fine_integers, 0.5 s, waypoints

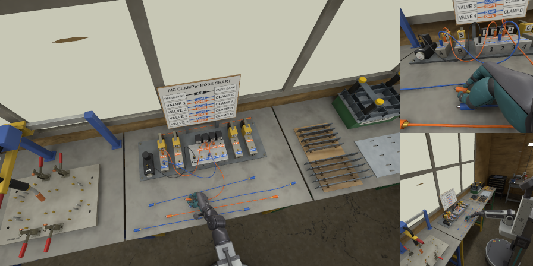R 694 145 12, 20 66 -73, 96 -29 0, 0, tips 19 36 123, 16 64 122, 6 36 86, -8 32 78, -18 32 70. Base. Camera 493 103 1165, 47 -7 -88, -19 -98 -2
69417,14487,1203,-20663,-15272,-8192,0,1852,3612,12251,1583,6376,12245,581,3613,8629,-844,3163,7844,-1780,3216,7000,0,0,0

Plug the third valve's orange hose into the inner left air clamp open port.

69417,14563,829,-20673,-15285,-8103,0,1669,5164,11637,1761,5009,11938,681,3464,8229,-844,3063,7444,-1680,3116,6650,8,-4,-1
